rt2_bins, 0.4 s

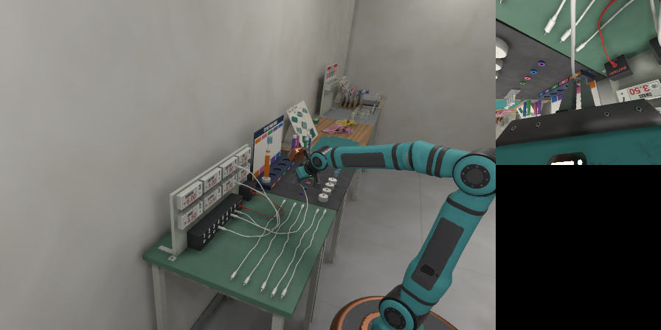R 518 -377 139, 46 -46 -76, 71 71 0, 9. Base. Camera 470 1011 795, 18 -90 -39, -97 -22 5

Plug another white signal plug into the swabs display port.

0 194 116 148 120 120 183 254 128 128 128
